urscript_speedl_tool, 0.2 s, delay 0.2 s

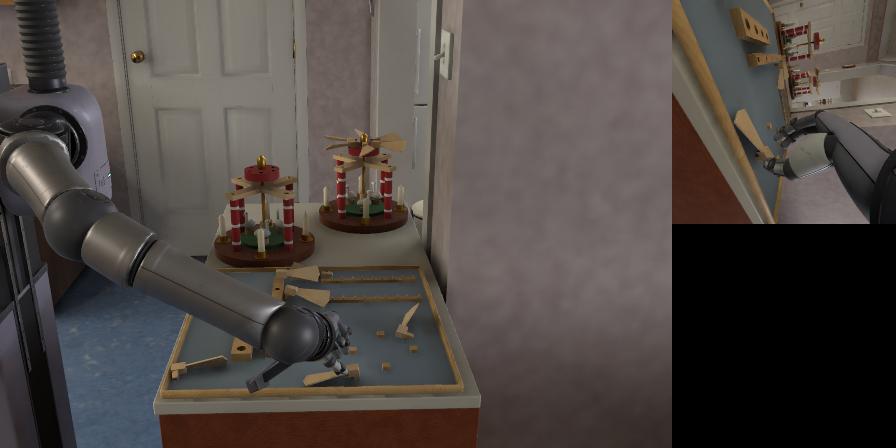R 5 547 880, 48 83 29, -10 -27 96, 24, tips 13 21 105, 20 58 106, 5 58 105, -8 34 56. Base. Camera 598, 0 35 94, 100 1 0

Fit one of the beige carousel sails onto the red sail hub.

speedl(in_tool([0.002, 0.000, 0.005, -0.01, 0.01, 0.00]), a=5)
rq_move(180)
set_thumb([0.000, 0.000, 0.000])
set_index([0.000, 0.000, 0.000])
set_middle([0.000, 0.000, 0.000])
set_ring([0.000, 0.000, 0.000])
set_base([0.000, 0.000, 0.00])
